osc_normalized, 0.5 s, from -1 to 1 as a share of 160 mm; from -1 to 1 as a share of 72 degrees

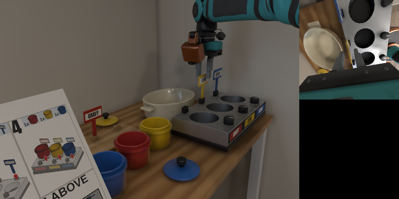R 373 -592 186, 3 -2 -100, -91 42 -3, 30. Camera 323 288 380, 27 -91 -31, -96 -27 -4

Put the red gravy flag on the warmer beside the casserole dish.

[0.453, 0.354, 0.203, 0.002, 0.005, 0.003, 0.20]
